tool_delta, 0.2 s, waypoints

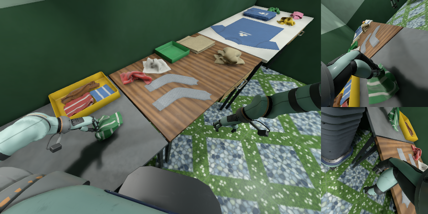R 297 529 237, 23 97 -6, -94 24 25, 53, tips 13 7 104, 18 72 106, 3 72 105. L -307 488 229, 10 99 4, -71 10 -69, 0, tips 11 -35 105, 18 -39 105, 3 -39 105. Base. Head 14 49. Camera 1382, -2 81 58, 100 2 0

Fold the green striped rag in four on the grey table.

R500500500500500500501t500500500i500501500m500500500 L497518495503501501500t505472485i497518490m502509495 B500500500 E499500
